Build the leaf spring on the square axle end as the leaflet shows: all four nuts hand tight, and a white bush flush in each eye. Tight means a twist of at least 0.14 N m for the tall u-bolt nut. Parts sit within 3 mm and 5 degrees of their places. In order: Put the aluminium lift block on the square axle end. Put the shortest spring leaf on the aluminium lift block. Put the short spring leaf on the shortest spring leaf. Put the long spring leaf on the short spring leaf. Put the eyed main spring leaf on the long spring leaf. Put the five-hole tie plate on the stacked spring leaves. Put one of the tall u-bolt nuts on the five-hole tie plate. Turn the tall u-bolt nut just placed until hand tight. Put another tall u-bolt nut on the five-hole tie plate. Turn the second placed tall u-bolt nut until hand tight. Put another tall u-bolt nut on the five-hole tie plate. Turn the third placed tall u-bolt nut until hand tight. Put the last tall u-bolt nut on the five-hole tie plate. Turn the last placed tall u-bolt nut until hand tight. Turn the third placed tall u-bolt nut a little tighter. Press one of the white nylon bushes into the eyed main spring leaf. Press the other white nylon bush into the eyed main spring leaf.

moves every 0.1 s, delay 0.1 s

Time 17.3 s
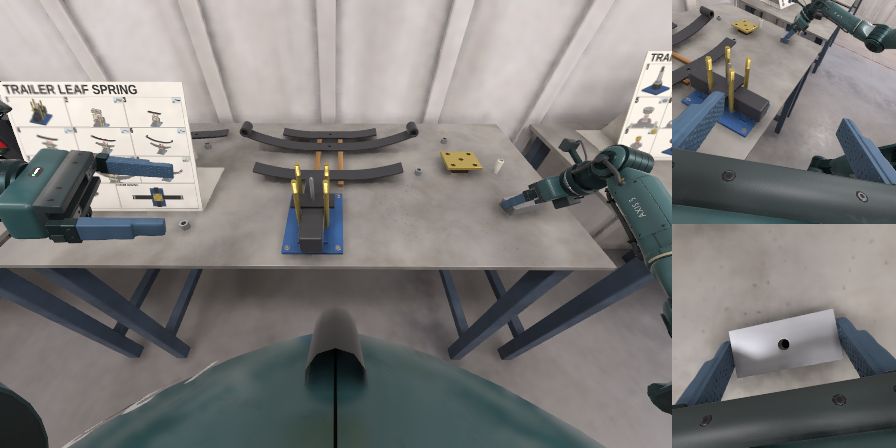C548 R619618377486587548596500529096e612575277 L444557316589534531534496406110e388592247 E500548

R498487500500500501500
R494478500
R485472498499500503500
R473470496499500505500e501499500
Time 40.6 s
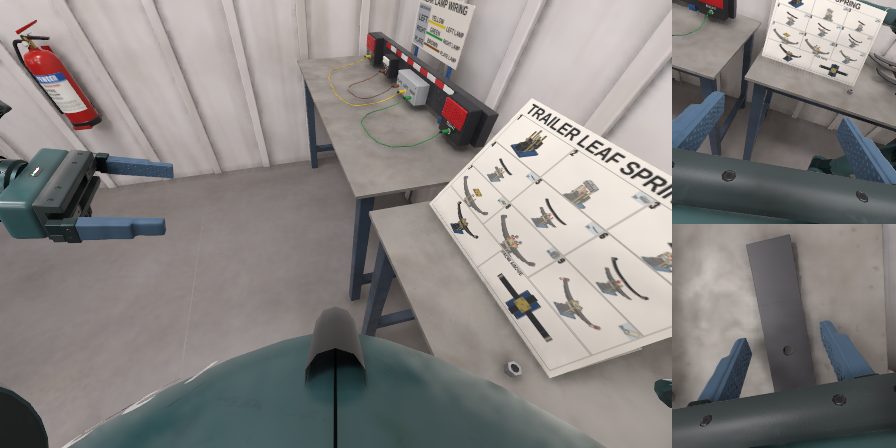C548 R668618339483591539592500538068e628557261 L444557316589534531534496406110e388592247 E500548

hold
hold
R500502500
R500505500500501499500
R500506499500502499500
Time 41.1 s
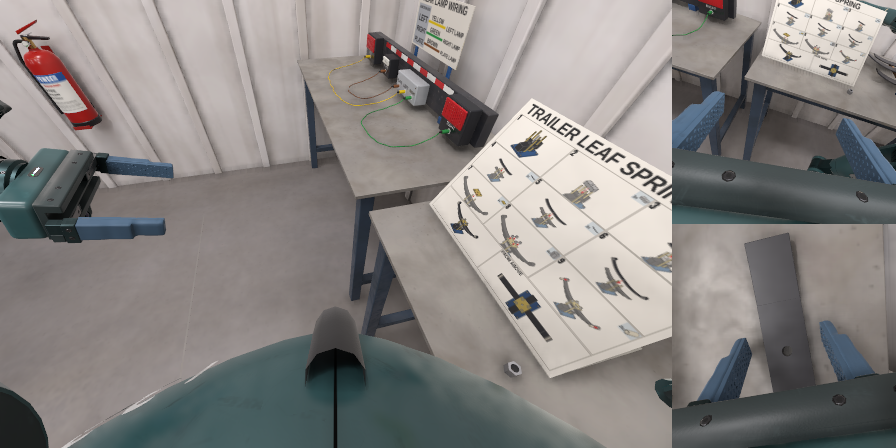C548 R668619339484591539592500538068e627557262 L444557316589534531534496406110e388592247 E500548

R501505499
R500503500500501500500
R500502500
hold
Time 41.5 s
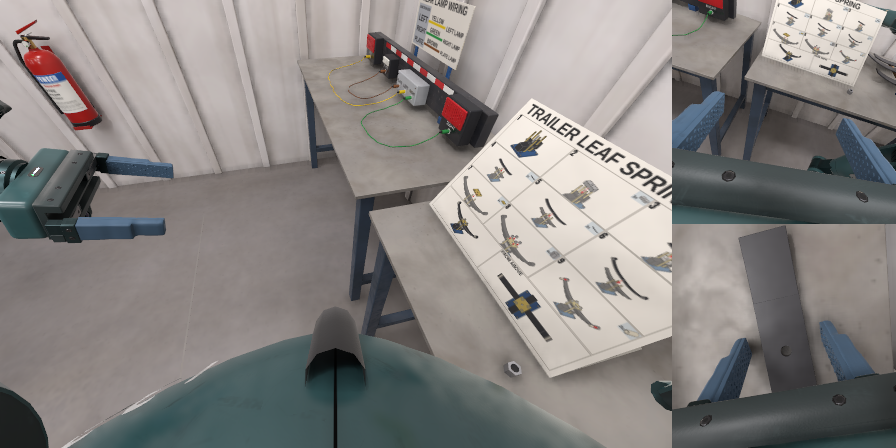C548 R668621339485591539593499536068e628558261 L444557316589534531534497406110e388592247 E500548

hold
R500501500499500500460
R500501500499500499460
R500501500500500499460
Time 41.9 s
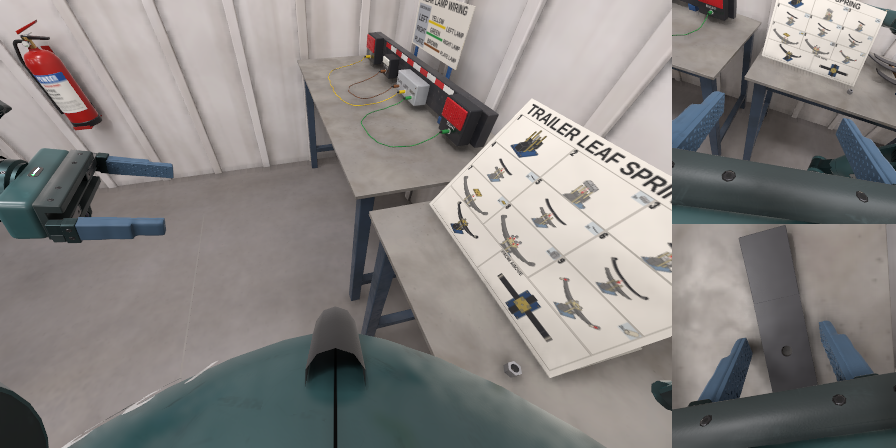C548 R668621339485591539593500536062e628558261 L444557316589534531534496406110e388592247 E500548

R501501500501500500460
R501501501500500500460
R501501501500500500490
R500500501500500500490
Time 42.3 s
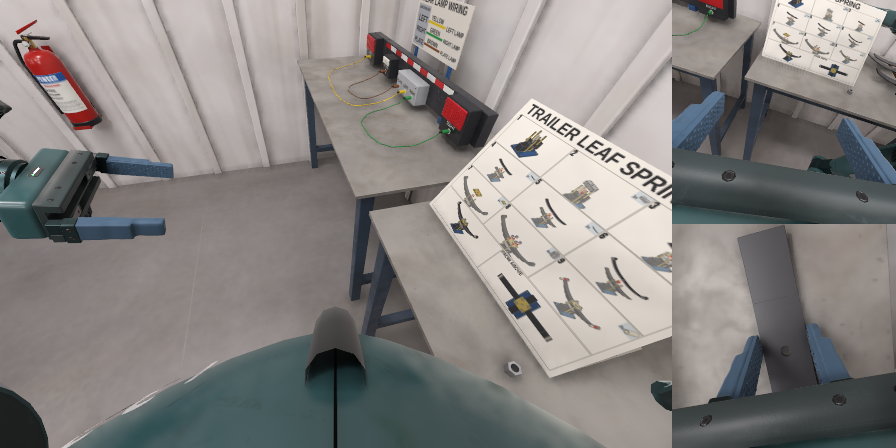C548 R668621339485591539593500536044e628557261 L444557316589534531534496406110e388592247 E500548

R500497500500500500490
R500490500
R500481500
R500471500
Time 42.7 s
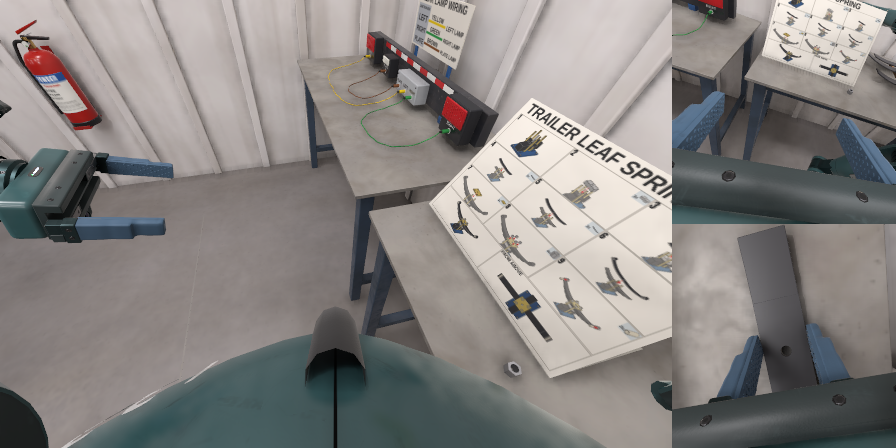C548 R668619339485591539593500537044e628557260 L444557316589534531534496406110e388592247 E500548

R500463500
R500463500
R500467500
R499474499
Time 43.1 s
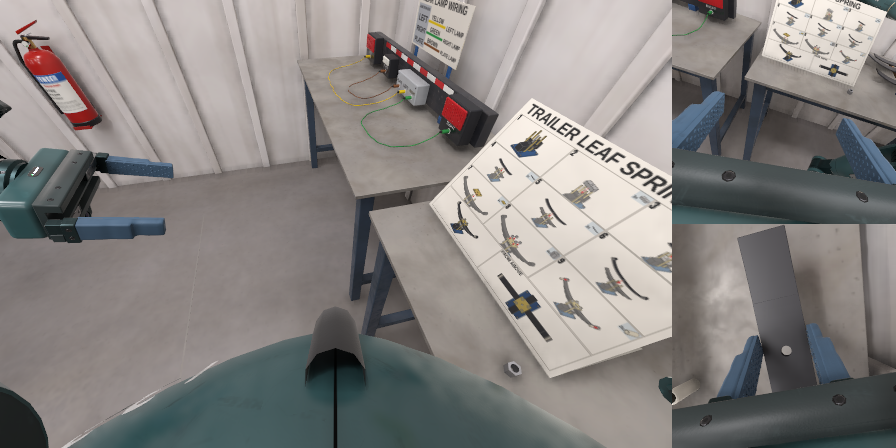C548 R668605339485591539593500536044e630552258 L444557316589534531534497406110e388592247 E500548

R499483499
R500490500
R500495500
hold
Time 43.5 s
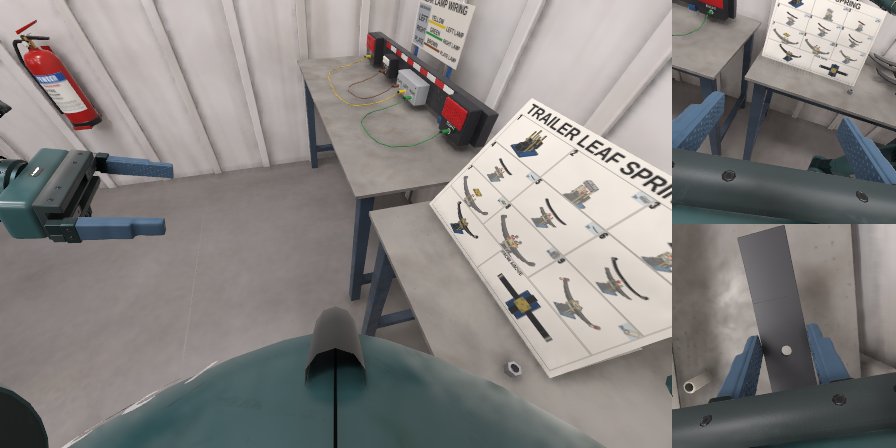C548 R668599339485591539593500536044e631549257 L444557316589534531534496406110e388592247 E500548

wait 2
B497499499
B488497496
B475494492
B462492489
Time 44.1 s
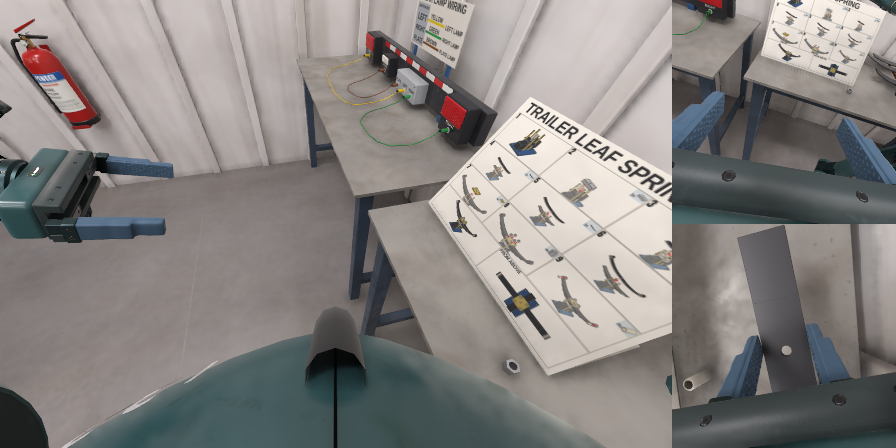C548 R668599338485591538593500537044e631549256 L444557316589534530534496406110e388592246 E500548

B451489486
B444488484
B440487482
B439486482
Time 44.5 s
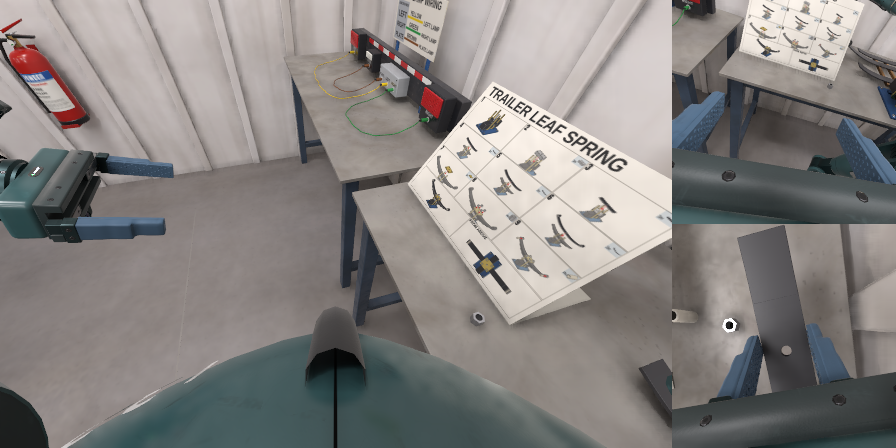C548 R668599339485591539593500536044e631549257 L444557316589534530534496406110e388592247 E500548

B440486482
B445488484
B453490486
B464492489
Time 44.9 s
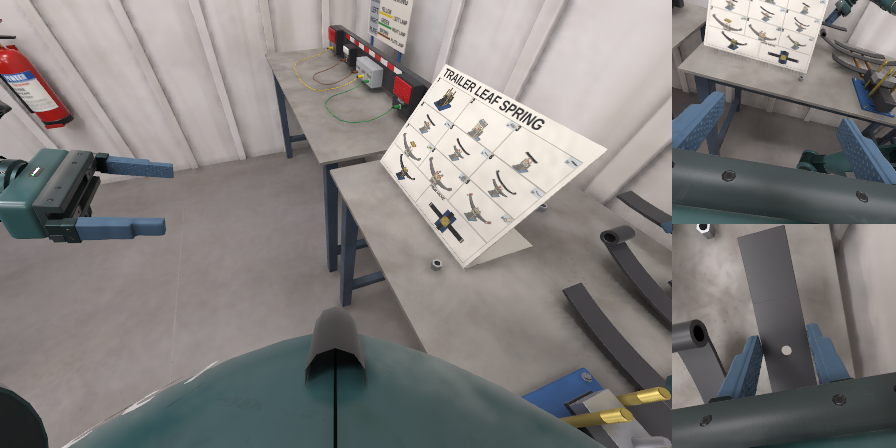C548 R668599339485591539593500536044e630549257 L444557316589534531534497406110e388592247 E500548

B475494492
B487497496
B493497498
B488493496
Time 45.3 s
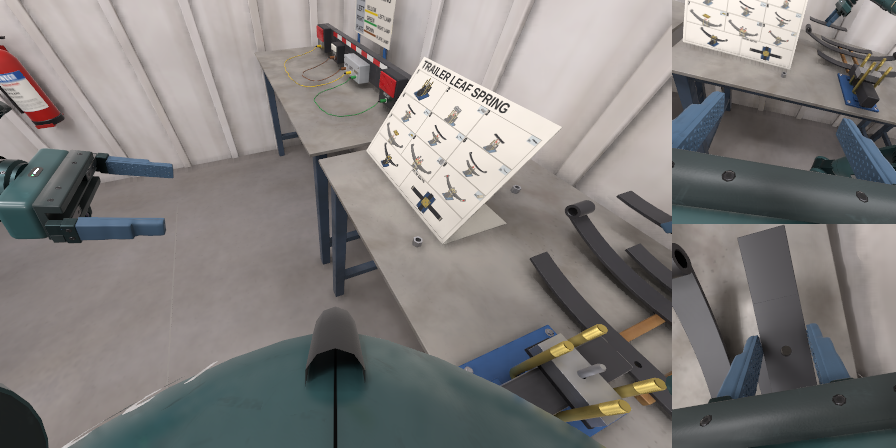C548 R668599339485591539593500536044e630549257 L444557316589534531534497406110e388592248 E500548

B477487492
B464480488
B454475485
B448472482
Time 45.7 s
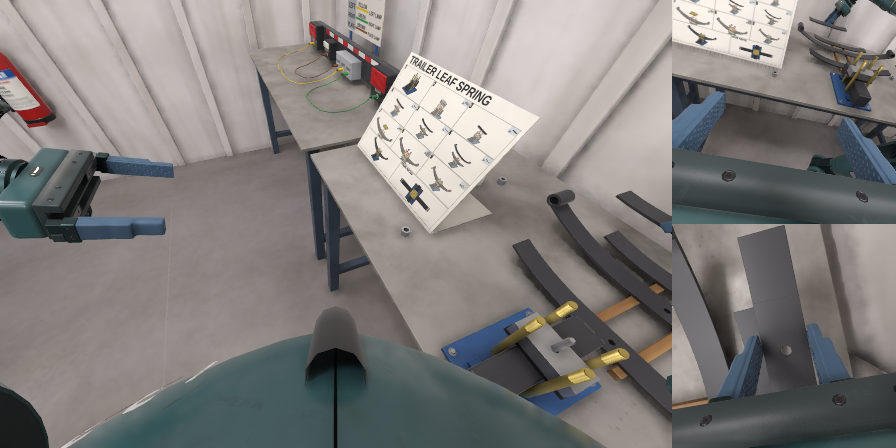C548 R668599339485591539593500536044e631549256 L444557316589534530534496406110e388592247 E500548

B445470481
B445470482
B447471483
B452474484
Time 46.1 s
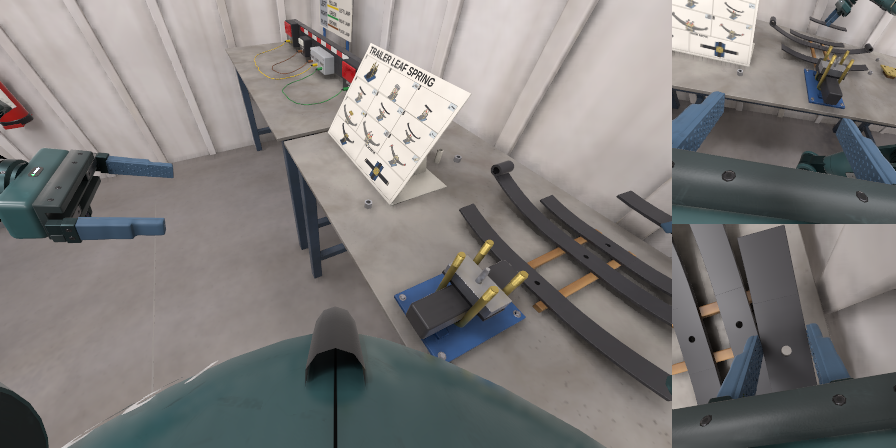C548 R668599339485591539593500536044e630549257 L444557316589534530534497406110e388592247 E500548

B460478486
B469483489
B479489493
B491495497
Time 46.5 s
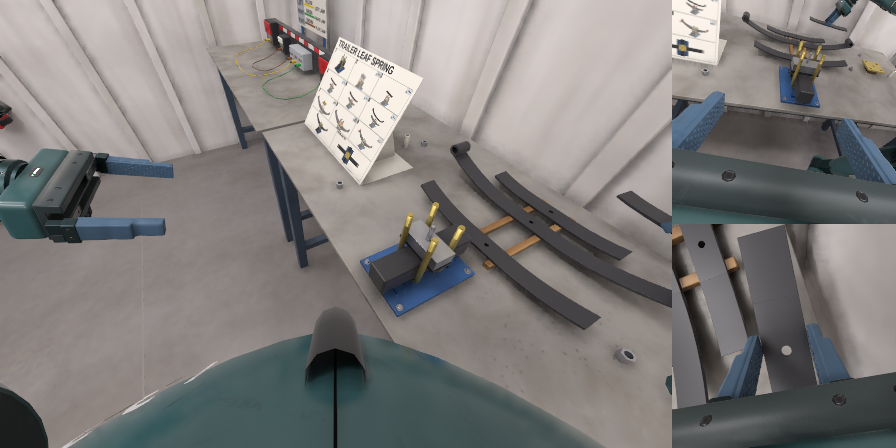C548 R668599339485591539593500536044e630549257 L444557316589534531534497406110e388592247 E500548

hold
hold
hold
hold
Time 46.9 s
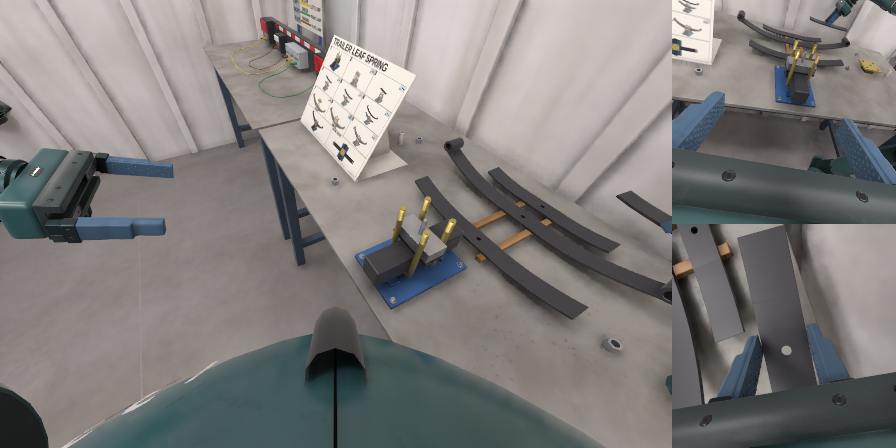C548 R668599339485591539593500537044e631549256 L444557316589534531534496406110e388592247 E500548

hold
hold
R495496502
R489494504499499500500
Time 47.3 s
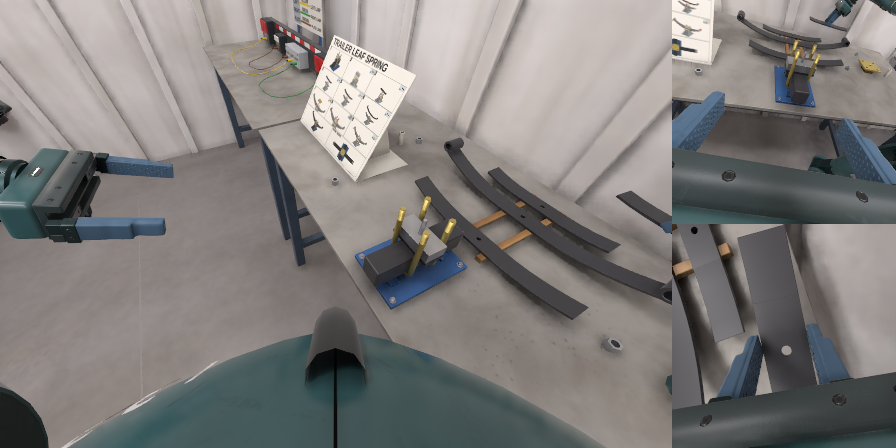C548 R668599339485591539593500536044e631549257 L444557316589534531534496406110e388592247 E500548

R479490508498498500500
R469487512497497500500
R459484514497497501500
R453483514497497501500
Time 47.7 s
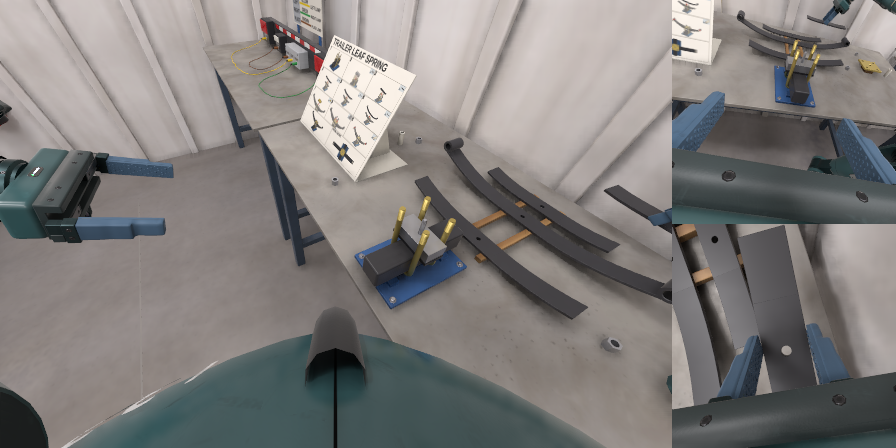C548 R660596342485592536592501539044e631548256 L444557316589534531534496406110e388592247 E500548

R450485511497497500500
R449486509497497500500
R449487506498497501500
R448487504
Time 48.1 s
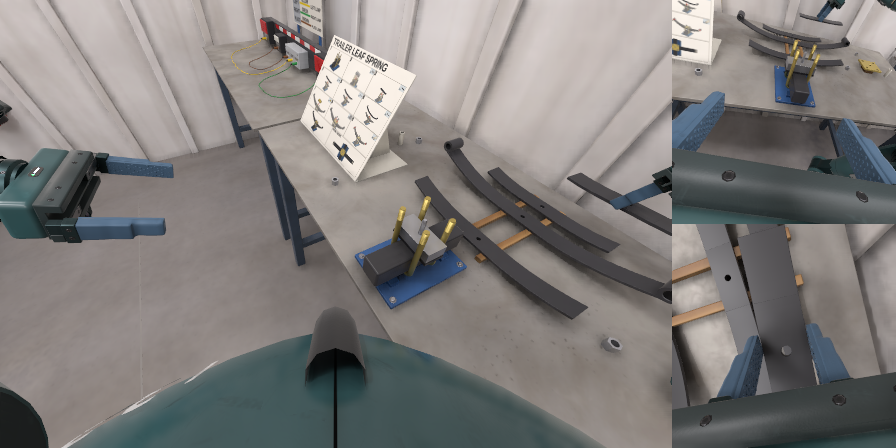C548 R639590347483594531591502542044e631548257 L444557316589534531534496406110e388592247 E500548

R447487502500498501500
R447487500
R447487499
R447487498500499501500
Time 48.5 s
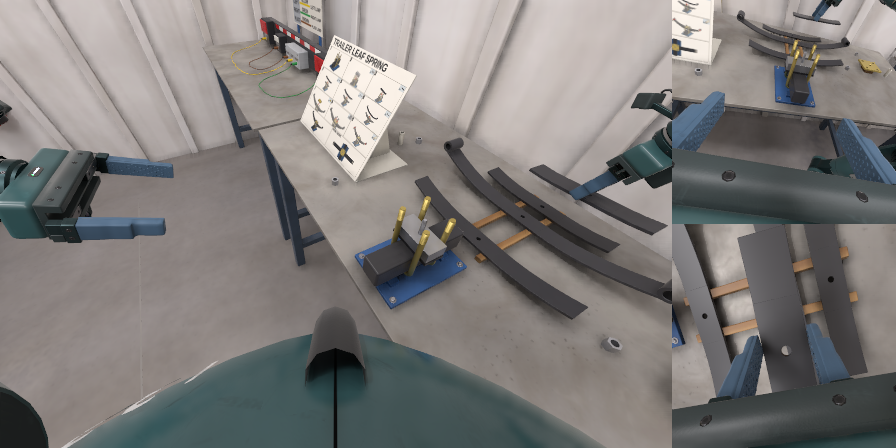C548 R616585348482594530590503544044e631548257 L444557316589534531534496406110e388592247 E500548

R448487496501498501500
R449487495
R448486494502499501500
R447487494502499501500
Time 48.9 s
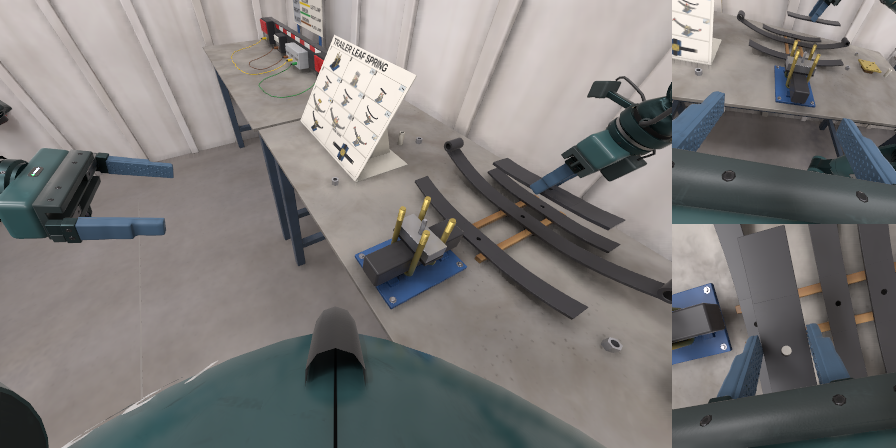C548 R593580346481593530589503546044e629550261 L444557316589534531534496406110e388592247 E500548

R448488493502498501500
R448489492502498500500
R448491491502499500500
R448493491503499501500
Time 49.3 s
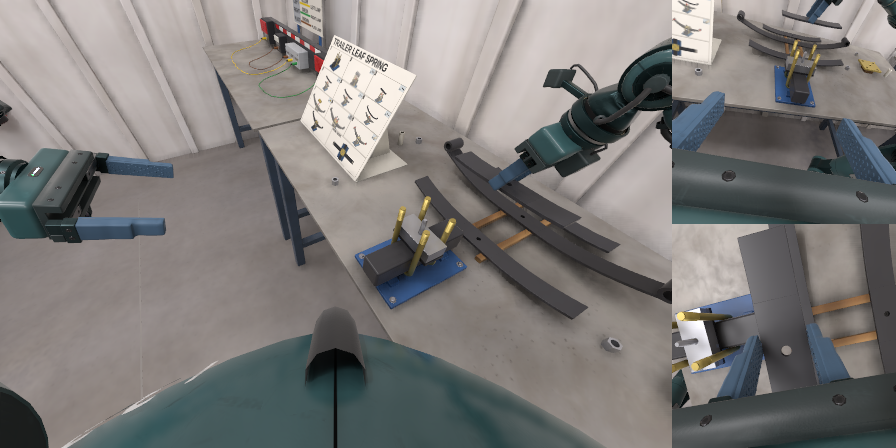C548 R571575343480592533588502547044e625552269 L444557316589534531534496406110e388592247 E500548

R447496491
R448499491501499500500
R454502491501498500500
R461503492501498500500
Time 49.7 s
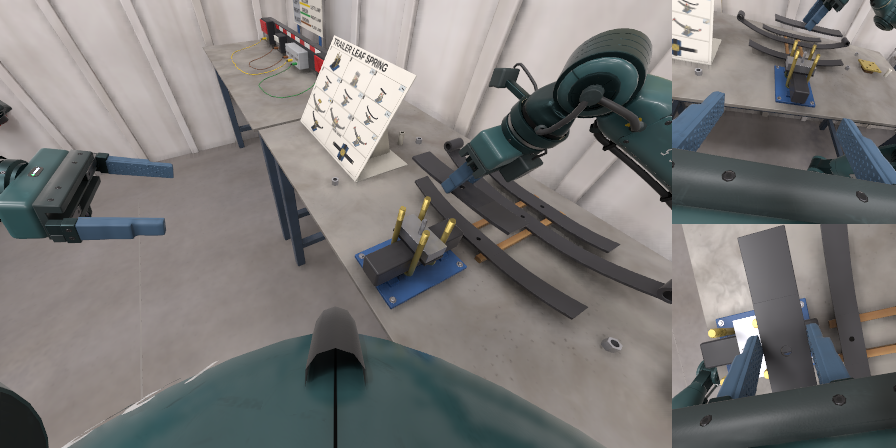C548 R548573339479591536588501548044e617556282 L444557316589534531534496406110e388592247 E500548

R473502494
R484501496
R493501498
hold
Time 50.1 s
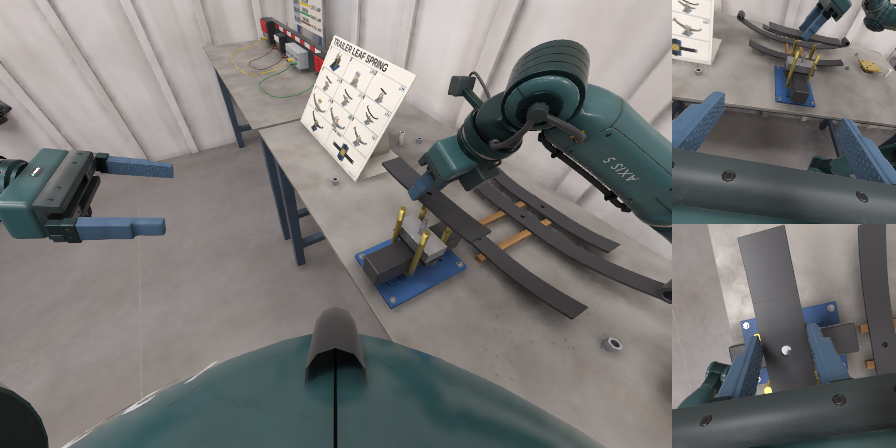C548 R536575336479591537587500550044e610558289 L444557316589534531534496406110e388592247 E500548

hold
R500498500
R500498499
R501501496
R503504493501501500500
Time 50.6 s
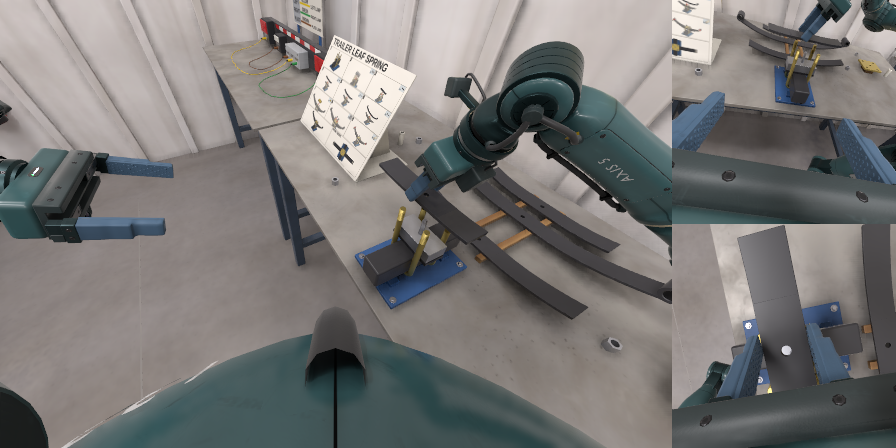C548 R535575336479591536587500550044e610558289 L444557316589534531534496406110e388592247 E500548

R505507491
R505508491500501500500
R503508494
R500505497
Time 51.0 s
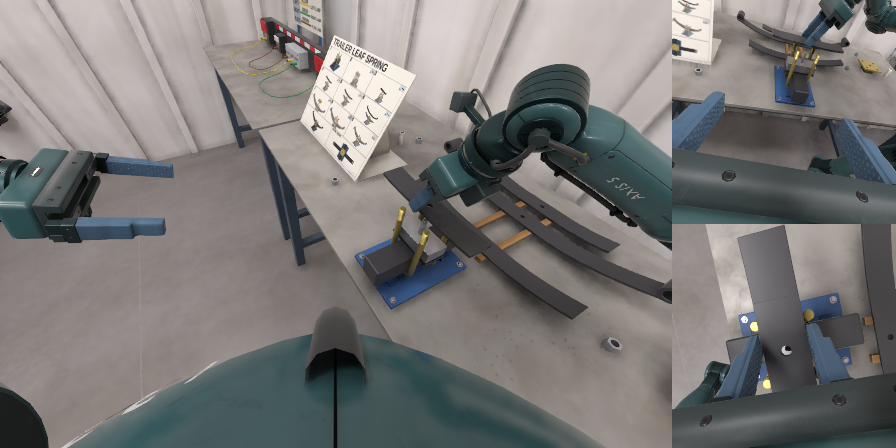C548 R537578333479590537587500548044e612560286 L444557316589534531534496406110e388592247 E500548

R500502499
hold
hold
hold
R500501500
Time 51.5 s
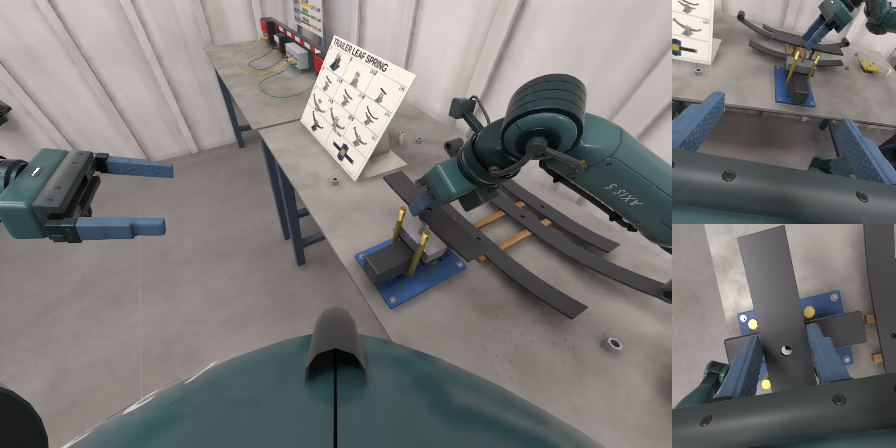C548 R537580332479590537587500548044e613560285 L444557316589534531534496406110e388592247 E500548

R500504500
R500508500
R500510500
R500511500
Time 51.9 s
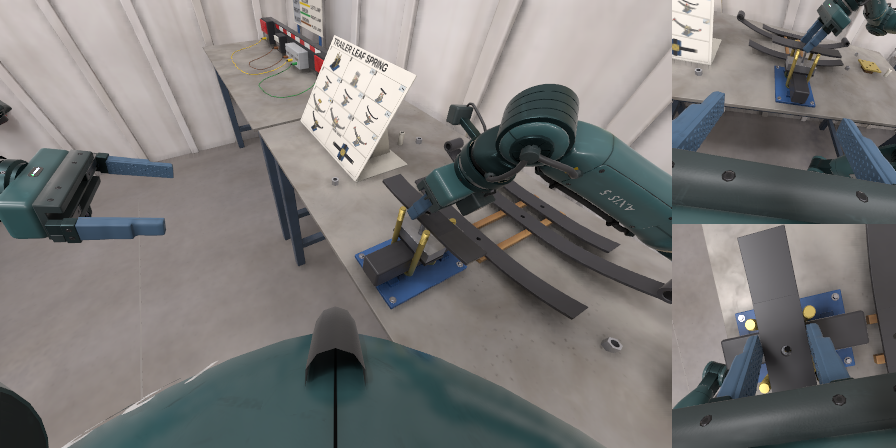C548 R537583332479590537587500548044e613561284 L444557316589534531534496406110e388592247 E500548

R500512499500500499500
R500512499
R500516499
R501513500
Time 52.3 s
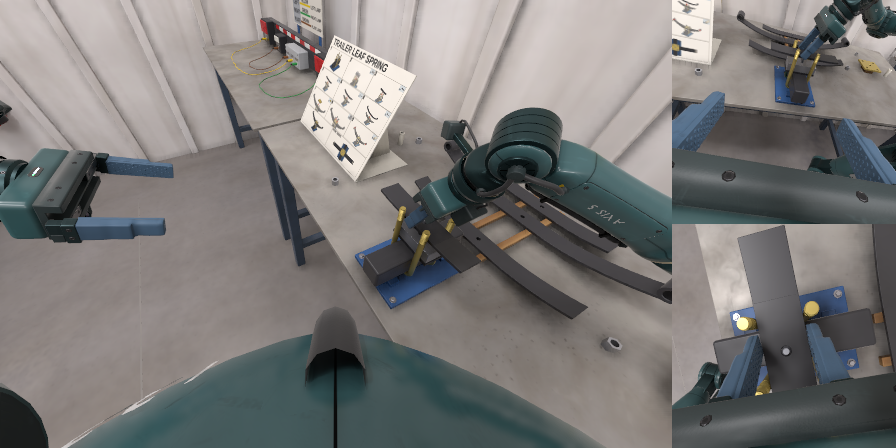C548 R537589332480591537587500548044e614564282 L444557316589534531534496406110e388592247 E500548

R500510500
R500508500
R500506500
hold
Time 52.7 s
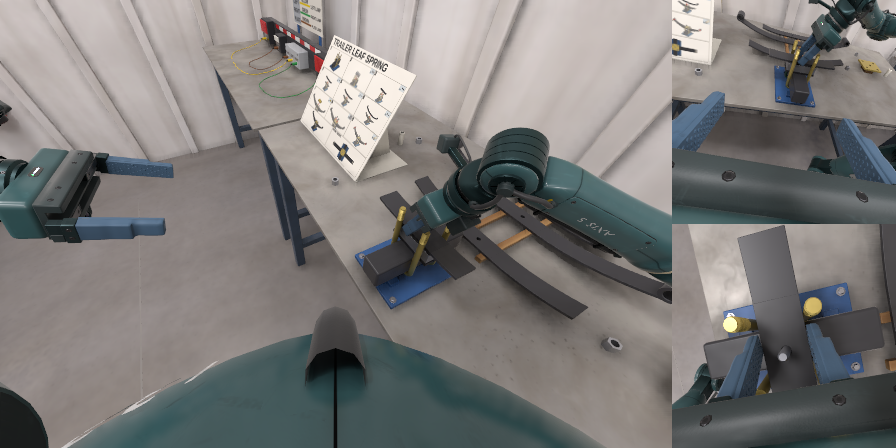C548 R537593332479591537587500548044e614566281 L444557316589534531534496406110e388592247 E500548

hold
hold
R500501500500500500512
hold
hold
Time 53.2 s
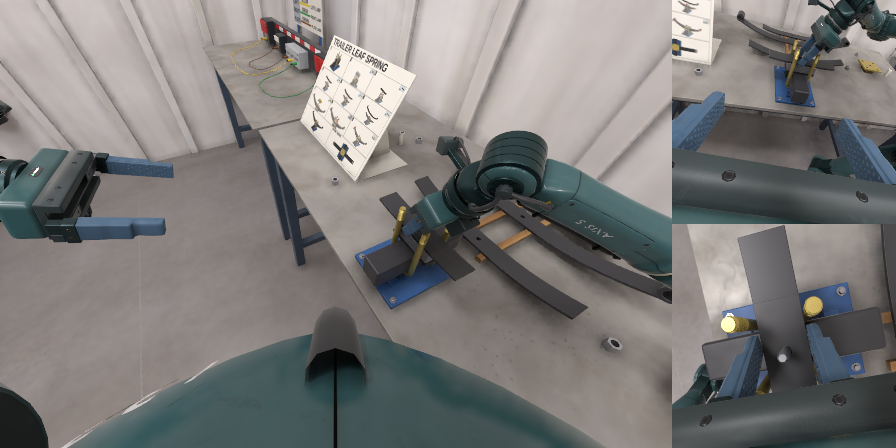C548 R537594332480590537588500548048e614566280 L444557316589534531534496406110e388592247 E500548

hold
hold
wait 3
R500497500
R500493500
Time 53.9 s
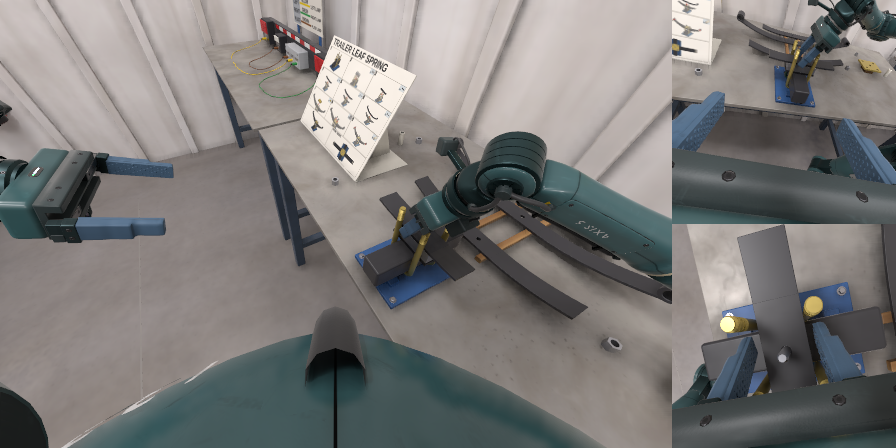C548 R537594332480591537587500548056e614566280 L444557316589534531534496406110e388592247 E500548

R500488500
R500483500
R499478500e499488508
R499475500
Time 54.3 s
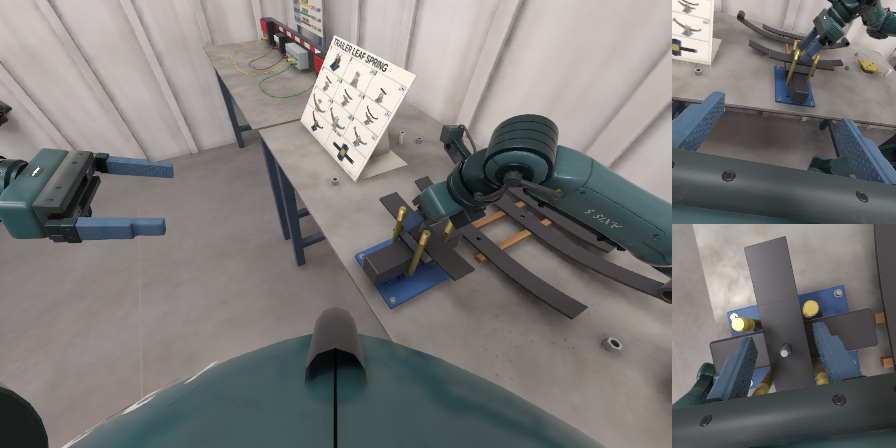C548 R537588332480590537587500548056e614564282 L444557316589534531534496406110e388592247 E500548

R500474500
R501475500
R505479503500500501500
R509484505499500501512
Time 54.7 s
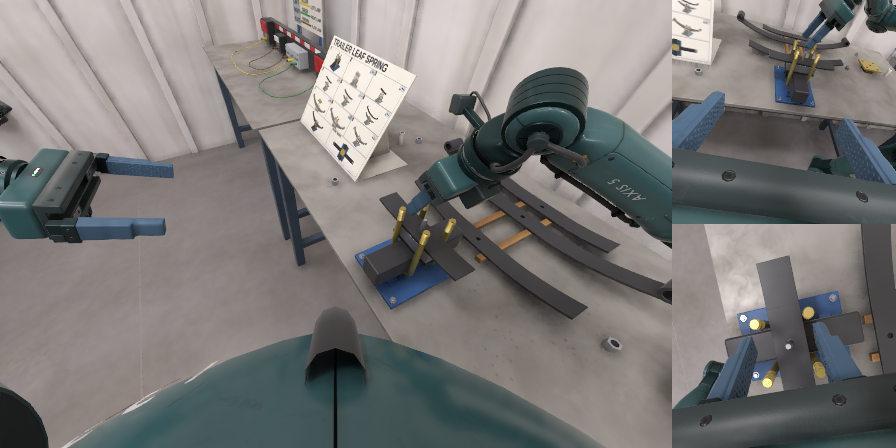C548 R537577332480591537587500549056e613559286 L444557316589534531534496406110e388592247 E500548

R514491507
R518495510
R522500512
R523502512499500500500
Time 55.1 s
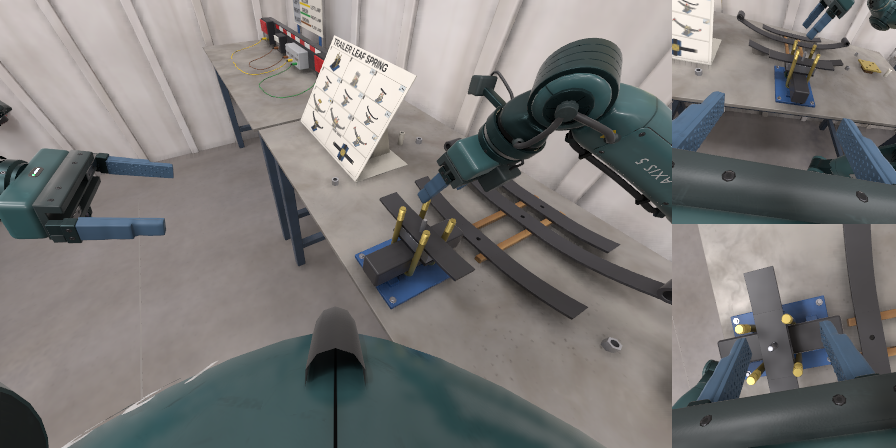C548 R544574336479591536587501548068e615556284 L444557316589534531534496406110e388592247 E500548

R523503511
R524503512
R528505514
R532507516499500500500
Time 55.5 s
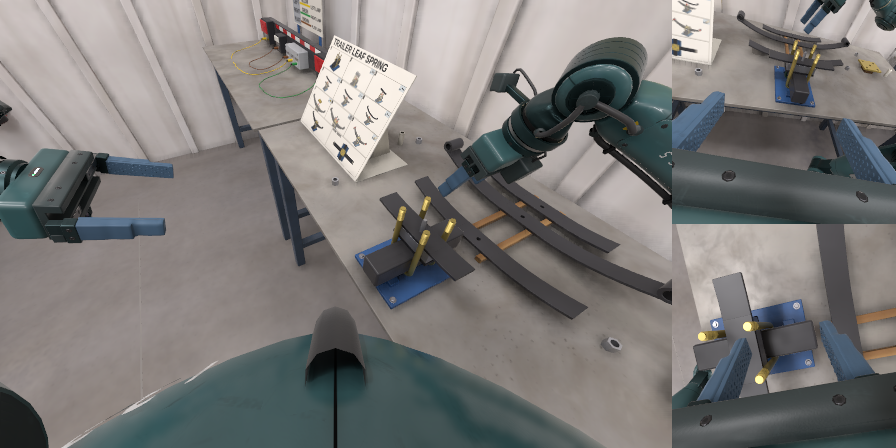C548 R554575342479591535587501549068e619556279 L444557316589534531534496406110e388592247 E500548

R539510519
R545513521
R549516523
R552517524500499500500
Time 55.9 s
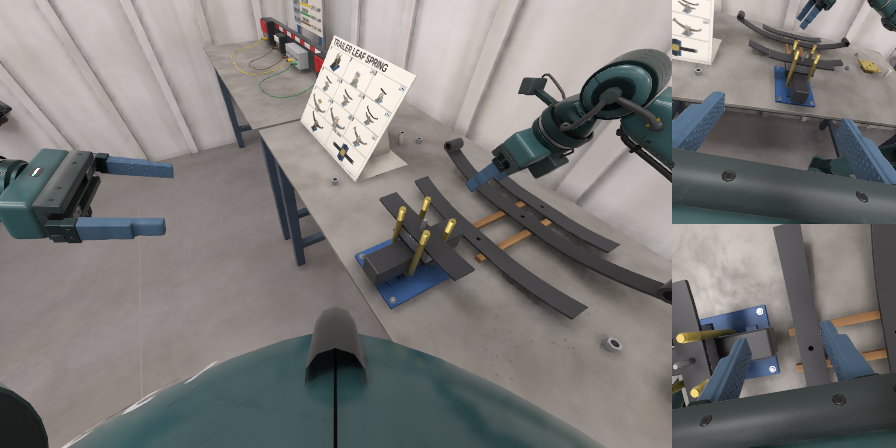C548 R572580350479592534587502549068e623555273 L444557316589534531534496406110e388592247 E500548

R553518524
R552519523
R553520522
R553520522501500500500
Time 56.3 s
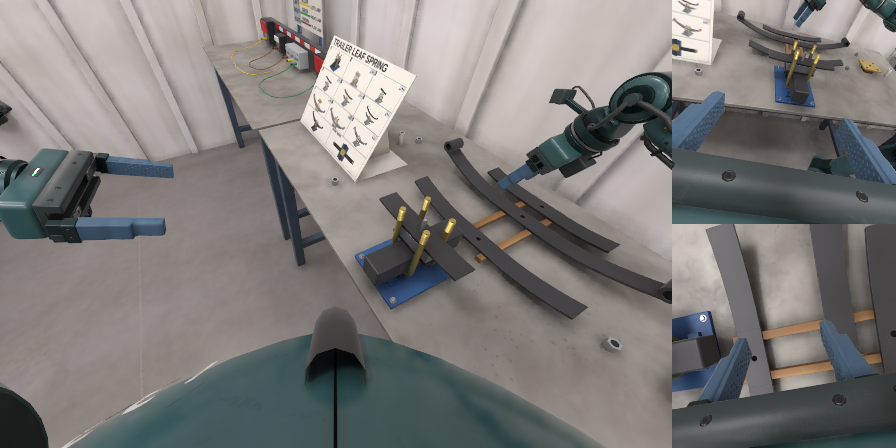C548 R594589361478592533587503550068e624555270 L444557316589534531534497406110e388592247 E500548

R554520522502501500500
R552520520503501499500
R546518517503501499500
R540516515503501500500
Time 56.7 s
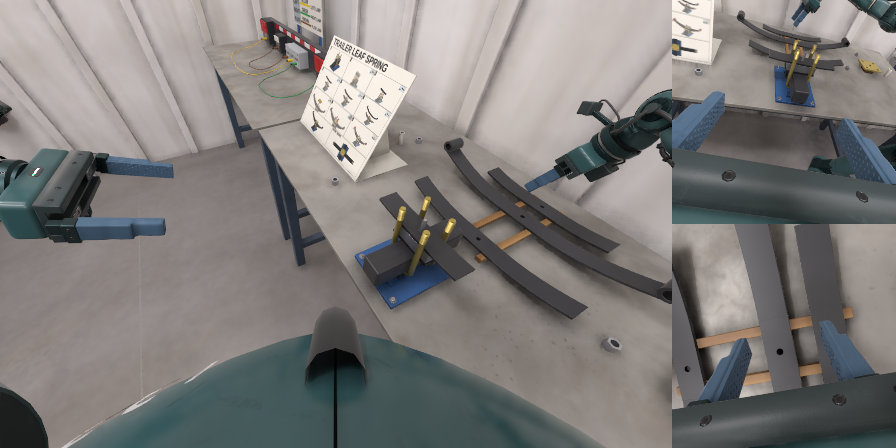C548 R617597370478591536587501549068e622556274 L444557316589534531534497406110e388592247 E500548

R527511511
R516506507
R507503503
hold
